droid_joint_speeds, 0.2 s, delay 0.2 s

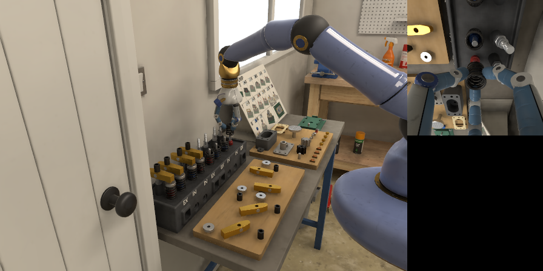R joints 0 52 -25 65 20 68 5, 633 -137 161, -1 -1 -100, 87 -49 0, 24, tips 0 -19 145, 17 10 145, -18 10 145. Torso joints 579. Base. Camera 141 823 594, 49 -77 -40, -85 -52 -3

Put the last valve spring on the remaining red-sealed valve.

[0.01, 0.10, 0.04, 0.06, 0.02, -0.15, -0.01, 0.93, 0.000, 0.000, 0.000, 0.000, 0.000, 0.000, 0.000, 0.000, 0.000, 0.000, 0.000, 0.000, 0.00]
